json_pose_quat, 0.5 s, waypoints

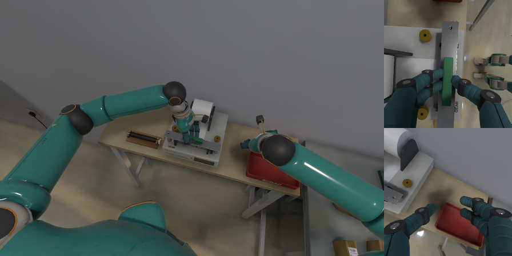R 507 -233 996, 60 2 -80, 42 -86 30, 40, tips 0 -29 145, 12 28 146, -12 28 147. L 491 -10 921, 0 -29 -96, -100 -1 0, 9, tips 0 13 145, 12 -14 147, -12 -14 146. Base. Camera 107 -89 1586, 54 12 -84, 27 -96 4
{"right": {"position": [0.507, -0.233, 0.996], "rotation": [0.076, 0.913, 0.255, 0.308], "gripper": 0.040, "thumb": [0.000, -0.029, 0.145], "index": [0.012, 0.028, 0.146], "middle": [-0.012, 0.028, 0.147]}, "left": {"position": [0.491, -0.010, 0.921], "rotation": [0.103, 0.705, -0.694, 0.103], "gripper": 0.009, "thumb": [0.000, 0.013, 0.145], "index": [0.012, -0.014, 0.147], "middle": [-0.012, -0.014, 0.146]}, "base": [0.000, 0.000, 0.000]}

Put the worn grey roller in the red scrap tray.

{"right": {"position": [0.496, -0.170, 0.976], "rotation": [0.026, 0.859, 0.419, 0.293]}, "left": {"position": [0.509, 0.043, 0.966], "rotation": [0.095, 0.748, -0.647, 0.110], "gripper": 0.000, "thumb": [0.000, -0.019, 0.123], "index": [0.012, 0.015, 0.132], "middle": [-0.012, 0.013, 0.132]}}
